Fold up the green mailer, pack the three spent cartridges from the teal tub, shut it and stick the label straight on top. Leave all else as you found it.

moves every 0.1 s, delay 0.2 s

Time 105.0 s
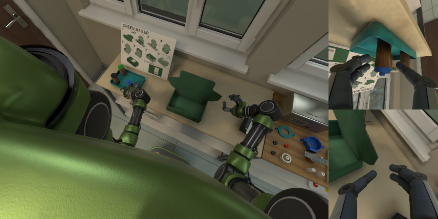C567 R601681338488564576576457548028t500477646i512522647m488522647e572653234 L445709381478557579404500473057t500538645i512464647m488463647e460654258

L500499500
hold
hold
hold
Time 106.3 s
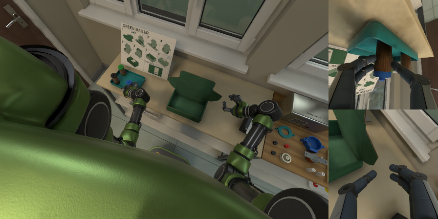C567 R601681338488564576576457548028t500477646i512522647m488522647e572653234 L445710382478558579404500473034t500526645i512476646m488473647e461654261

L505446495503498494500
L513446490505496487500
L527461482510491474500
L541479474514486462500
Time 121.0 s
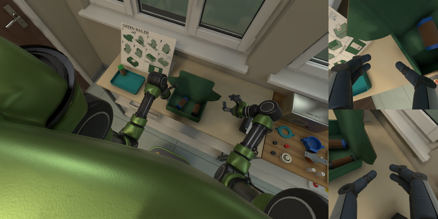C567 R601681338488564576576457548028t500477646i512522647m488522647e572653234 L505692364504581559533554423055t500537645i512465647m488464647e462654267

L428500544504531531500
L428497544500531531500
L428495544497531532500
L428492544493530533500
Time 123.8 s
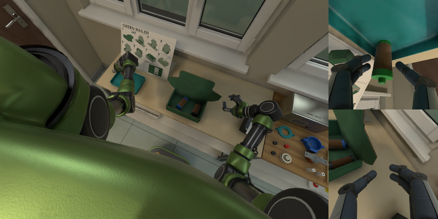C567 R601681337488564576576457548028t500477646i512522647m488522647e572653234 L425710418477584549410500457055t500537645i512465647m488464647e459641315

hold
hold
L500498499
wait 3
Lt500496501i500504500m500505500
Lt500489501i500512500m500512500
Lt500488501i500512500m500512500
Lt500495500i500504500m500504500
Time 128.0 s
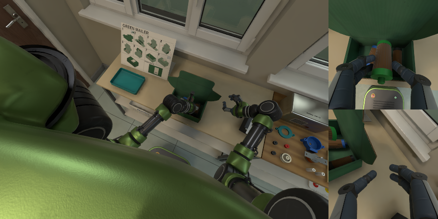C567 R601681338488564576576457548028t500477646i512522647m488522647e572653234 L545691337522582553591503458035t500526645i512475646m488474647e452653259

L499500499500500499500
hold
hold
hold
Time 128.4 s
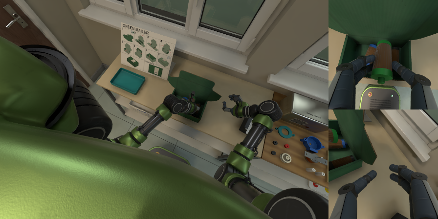C567 R601681338488564576576457548028t500477646i512522647m488522647e572653234 L546691337524582552591500458035t500526645i512474646m488474647e452653259

hold
hold
L499500500
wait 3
L501518504
L502537509
L503553514
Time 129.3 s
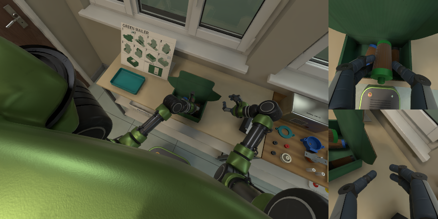C567 R601681338488564576576457548028t500477646i512522647m488522647e572653235 L546691337524582552591500458035t500526645i512474646m488474647e452653259

L504557515
L503550511
L501541506
L500531502
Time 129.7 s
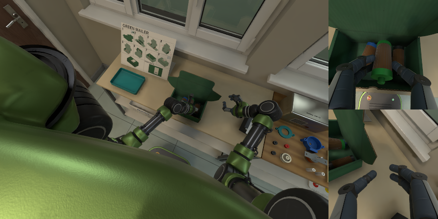C567 R601681338488564576576457548028t500477646i512522647m488522647e572653235 L547705341524582552591500458035t500526645i512474646m488474647e454654261

L499524499
L499516498
L499509499
hold
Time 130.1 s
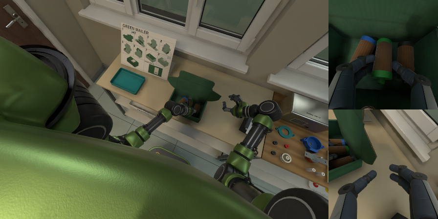C567 R601681338488564576576457548028t500477646i512522647m488522647e572653235 L548718343524582552591500458035t500526645i512474646m488474647e457654263

hold
hold
hold
Lt500493499i500506499m500507498
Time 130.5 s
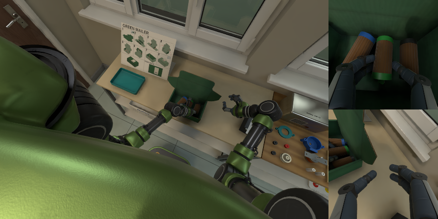C567 R601681338488564576576457548028t500477646i512522647m488522647e572653235 L548719343524582552591500458035t500526645i512474646m488474647e457654263

Lt500498500i500502500m500502500
Lt500501500i500499500m500499500
Lt500502500i500498500m500498500
Lt500503500i500497500m500497500
Lt500504500i500496500m500495500
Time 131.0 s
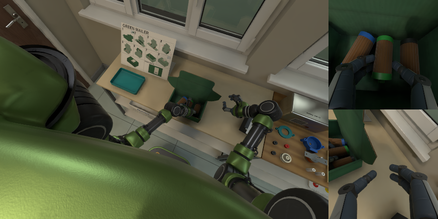C567 R601681338488564576576457548028t500477646i512522647m488522647e572653235 L547719343524582552591500458038t500528645i512474646m488473647e457654263

Lt500506500i500495500m500495499
Lt500506500
hold
Lt500501500
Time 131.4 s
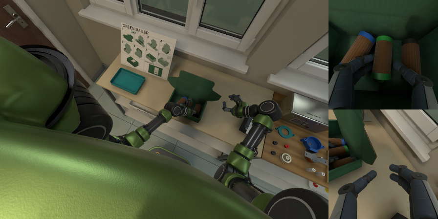C567 R601681338488564576576457548028t500477646i512522647m488522647e572653234 L548719343524582552591500458046t500532645i512470646m488468647e457654263

L499496499t500499500
L499483498
L498467496
L497453493
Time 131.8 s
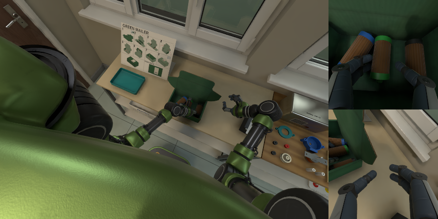C567 R601681338488564576576457548028t500477646i512522647m488522647e572653234 L547719343524582552591500458051t500535645i512467646m488467646e457654263

L495445490m500501500
L494439487
L493441486
L494457489
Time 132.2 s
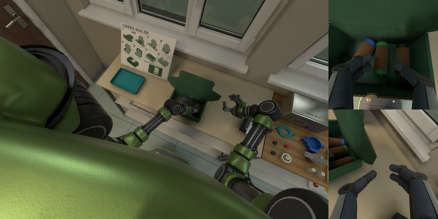C567 R601681338488564576576457548028t500477646i512522647m488522647e572653234 L547705340524582552591500458051t500535645i512467646m488467646e453653260

hold
hold
hold
hold
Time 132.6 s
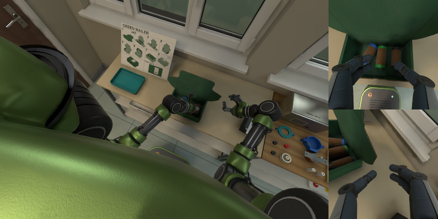C567 R601681338488564576576457548028t500477646i512522647m488522647e572653235 L545692338524582552591500458050t500534645i512467646m488467646e451653259

R507495508502500499500 L482498514503504503500t500495500i500504500m500505500
R515491518504499497500 L464496530507508506500t500491500i500507500m500507500
R522488526505498496500 L448495543509512509500t500493499i500505500
R523487530505498496500 L443495548510513509500t500498500i500502500m500502500
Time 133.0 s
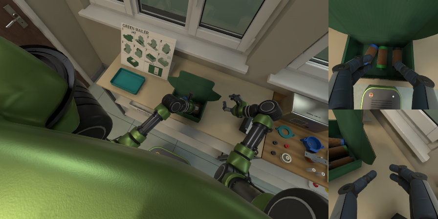C567 R602680339488563577576456548028t500477646i512522647m488522647e572653235 L543691339524582553590502456046t500532645i512469646m488469646e451653258

R522486532504498497500 L441495549510514509500t500496500i500504500m500505500
R521485532504497498500 L440495548510514509500
R519484533503496498500 L440494547510514508500i500504500
R519484533502496498500 L440494547510514508500t500493498i500505499m500505499
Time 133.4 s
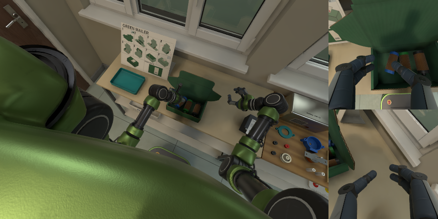C567 R610676350488559580573451547028t500477646i512522647m488522647e580649245 L523690357525577558580517443033t500525645i512475646m488476646e457653257

R518483533502496498500 L439494547510514508500t500484494i500512496m500512496
R517484531501496498500 L442494545510514507500t500498500i500501500m500502500
R512488522 L458495532507510505500t500505503m500497502
R507493512 L476497518m500494502
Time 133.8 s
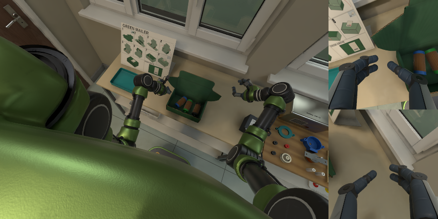C567 R616671359486558581570448549028t500477646i512522647m488522647e585645253 L506688370528573562570528435014t500515642i512483644m488484644e460654262

hold
L497499500501500501500t500502500i500499501
hold
L500499499
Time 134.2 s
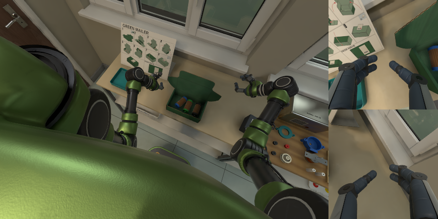C567 R618669364485558580569448551028t500477646i512522647m488522647e589641258 L498687376530571563564534431027t500522646i512478646m488478646e462654268

hold
hold
L501499500
L501499500
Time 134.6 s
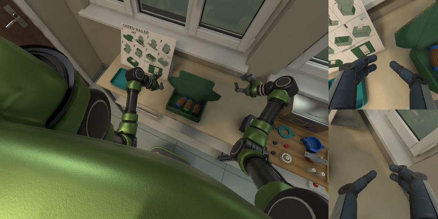C567 R618669364485558580569448551028t500477646i512522647m488522647e589641258 L498687376530571563564534432028t500523645i512478647m488478646e462654268

hold
hold
hold
B498503497
B492512486
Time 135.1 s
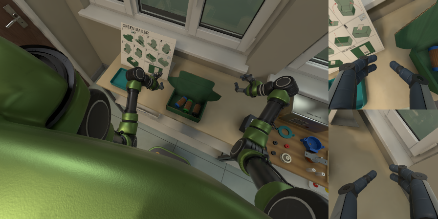C567 R618669364485558580569448551028t500477646i512522647m488522647e589641258 L498687377530571563564534432028t500523645i512478647m488478646e462654268

B483524472
R496497498501500499500 B475537458
B469546448
B467551442
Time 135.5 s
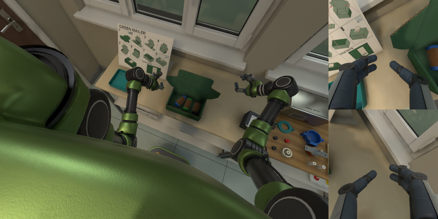C567 R617670363484558580569448551028t500477646i512522647m488522647e586642257 L496687376529572563564534432028t500523645i512478647m488478646e459654267

B467551442
B469548446
B474540454
B481529466
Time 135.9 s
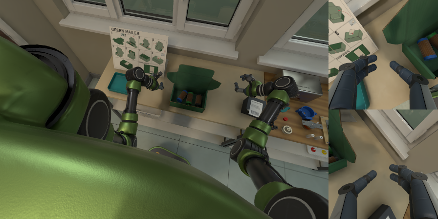C567 R619669364485557581568447550028t500477646i512522647m488522647e592642261 L499687377530571564565534432028t500523645i512478647m488478646e465654269

B489516481
hold
hold
hold
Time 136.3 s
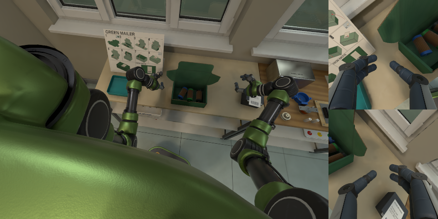C567 R620669364485557581568447550028t500477646i512522647m488522647e591641259 L499687377530571563565534432028t500523645i512478647m488478646e464654269

hold
hold
hold
hold
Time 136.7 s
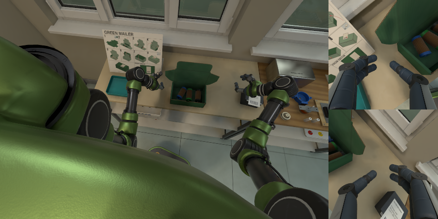C567 R618670364485557581568447550028t500477646i512522647m488522647e588642258 L498687377529571563564534432028t500523645i512478647m488478646e461654268

hold
hold
hold
hold
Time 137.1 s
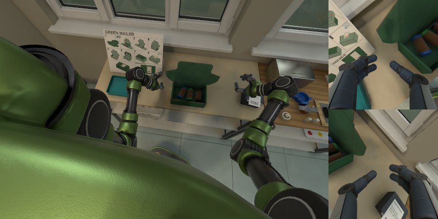C567 R618669364485557581568447550028t500477646i512522647m488522647e589642258 L498687377530571563564534432028t500523645i512478647m488478646e462654268

hold
R478503514497494502500 L509485514504511500500
R456508530495488503500 L519472529508521499500
R437513542493484504500 L531466539511528499500
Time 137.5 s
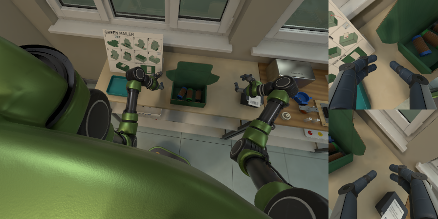C567 R618669364485557581568447550028t500477646i512522647m488522647e589642258 L498687377530571563564534431028t500523645i512478647m488478646e462654268

R431517543493484504500 L535472538511527499500
R441518531494488503500 L533486525508519499500
R454517518 L528498510
R466516506 L523507499
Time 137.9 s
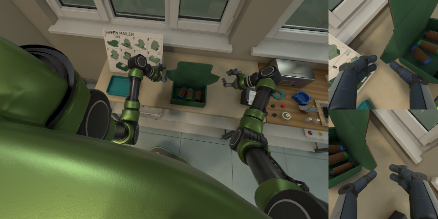C567 R600674376470562573561454564028t500477646i512522647m488522647e588636268 L508678388548564560544542421028t500523645i512478647m488478646e463653282

R473515502 L520511495
R482511500 L514509496
hold
hold
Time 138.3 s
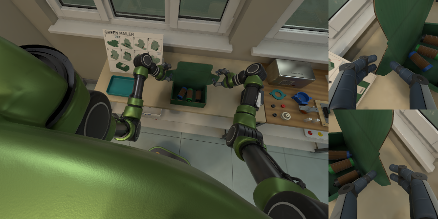C567 R588679379467563570559456568028t500477646i512522647m488522647e584635272 L516680389551562559540544419028t500523645i512478647m488478646e465652287

hold
hold
hold
hold
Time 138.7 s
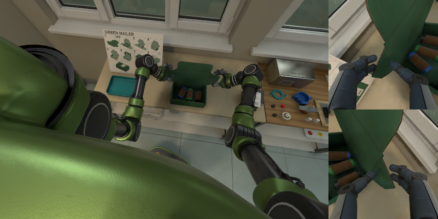C567 R587681380467563570559456568028t500477646i512522647m488522647e583635272 L517681389551562559540544419028t500523645i512478647m488478646e465652286

hold
L500500498
R500499498
hold
L500499498
hold
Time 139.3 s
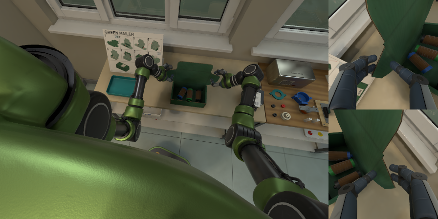C567 R587681380467563570559456568028t500477646i512522647m488522647e583635272 L517681389551562559540544419028t500523645i512478647m488478646e465652286

R500499499
hold
Rt500506500i500495500m500495500 Lt500495500i500505500m500505500
hold
Rt500506500i500495500m500495500 Lt500495500i500505500
Rt500506500i500494500m500495500 Lt500495500i500505500m500505500
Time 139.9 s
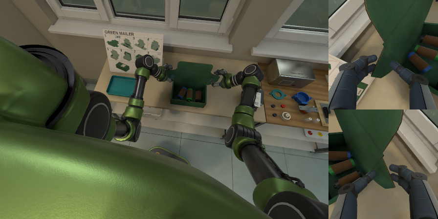C567 R587680379467563570559456568026t500478646i512521647m488521647e583636272 L517681389551562559540544419026t500522645i512479647m488479646e465652286

Rt500506500i500495500m500495500 Lt500495500i500505500m500505500
Rt500506500i500494500m500495500 Lt500495500i500505500m500505500
Rt500506500i500494500m500495500 Lt500495500i500506500m500505500
Rt500501500i500494500m500494500 Lt500495500i500506500m500503500
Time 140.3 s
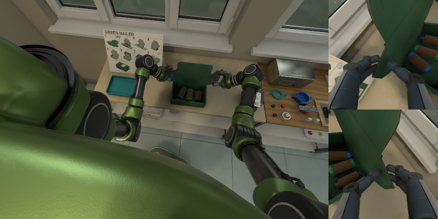C567 R587680379467563570559456568010t500487646i512514647m488514647e583636272 L517681389551562559540544419012t500515645i512486647m488485647e465652286

Ri500494499m500500499 Lt500495500i500506500m500500499
Rt500504499i500498499m500497499 Lt500499500i500501500m500502500
Rt500514494i500493496m500491496 Lt500491495i500508496m500510496
Rt500523488i500486493m500484493 Lt500482490i500515492m500517493
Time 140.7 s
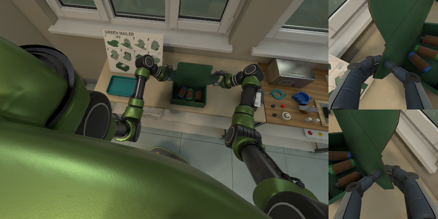C567 R587680379467563570559456568005t500488646i512509647m488512647e583635272 L517681389551562559540544419005t500510646i512490647m488487647e465652286

Rt500527484i500480490m500479490 Lt500476486i500520489m500521490
Rt500524486i500480489 Lt500478487
R501498496496507501500t500522487i500479489m500480490 L502498497496494501500i500519490
R501497492490518502500 L508497495487483502500
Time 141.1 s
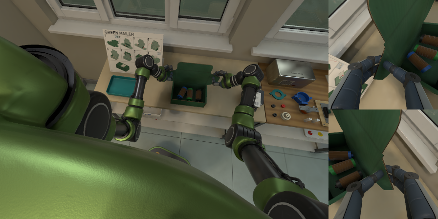C567 R586681379466563570559456568000t500493644i512508647m488510646e583635272 L517681388551563559540544419000t500507644i512492646m488490646e465652286

R502497487483529504500 L516496492479473501500i500519490
R502497483480536506500 L523496490474468499500
R502497481480538509500 L530496490473467495500
R502497481481539512500 L536497491472467491500
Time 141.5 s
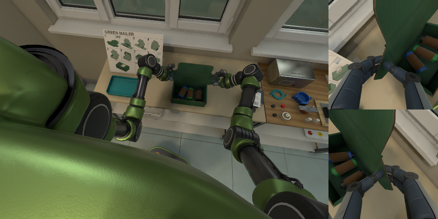C567 R587680378476569568569463562000t500493644i512507646m488510646e581637270 L519681388542570558550536421000t500507643i512493645m488490646e466652286

R501498481483539515500t500520489i500481490m500479490 L540498492474468487500t500481489i500518491m500519491
R502498483486540517500 L542498492476469483500
R501498484488540519500 L537501488484473480500i500520490m500516493
R502498485491540521500 L528506480495478478500
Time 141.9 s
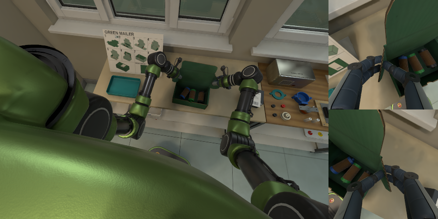C567 R589680372495581558593483533000t500494643i512507646m488509646e578641264 L528680385528583548578509438000t500506643i512492646m488492645e470651290

R499500484497537521500m500483491 L516512472508486478500i500522490m500514494
R495503482505534519500 L504519465518494479500
R490508476517525514500 L497523465524499483500
R486515468529513505500 L493526469524502486500t500479488i500520492m500515493
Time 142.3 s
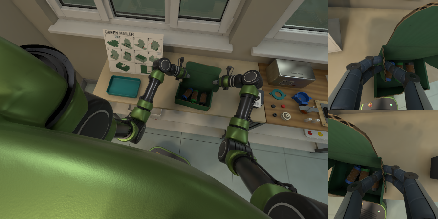C567 R591680367501587549599505490000t500493644i512507645m488508646e577645257 L537681381533581548591485462000t500507644i512491645m488493644e469653283

R485523462538503497500 L493528475522502489500
R485531460543498491500 L493529479521503490500
R487534465540497490500 L494530482520503491500
R491534473534497491500 L495530485520503491500
